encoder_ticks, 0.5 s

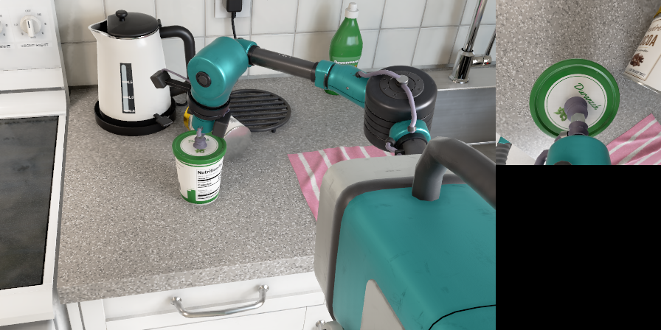R joints -46 121 62 64 -83 73 -18, 539 -413 107, 27 -11 -96, 33 -92 20, 0. Torso joints 437. Camera 40 244 685, 41 -69 -60, -84 -54 5
1521,3430,2749,2775,1107,2874,1848,0,437

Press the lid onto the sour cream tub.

1516,3432,2743,2776,1105,2867,1850,40,436
